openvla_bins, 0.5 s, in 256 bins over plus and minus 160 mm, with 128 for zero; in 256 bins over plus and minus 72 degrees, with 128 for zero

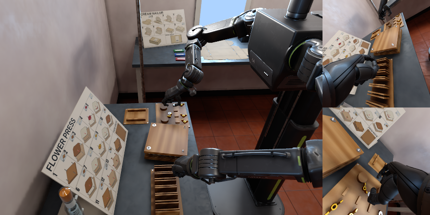R 52 -6 1069, 1 76 65, -100 1 0, 17, tips 14 19 91, 14 60 91, 6 37 63, -8 34 55, -18 33 50. L 81 230 705, 0 79 61, 60 48 -63, 0, tips 28 -66 79, 24 -93 101, 4 -33 54, -8 -32 50, -18 -31 46. Base. Camera 736, 0 -79 -61

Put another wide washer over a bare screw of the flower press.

125 140 166 128 131 131 53 128 128 128 128 128 128 128 128 128 128 128 128 128 128 128 128 128 128 128 128 128 0 128 128 128 128 128 128 128 128 128 128 128 128 128 128 128 128 128 128
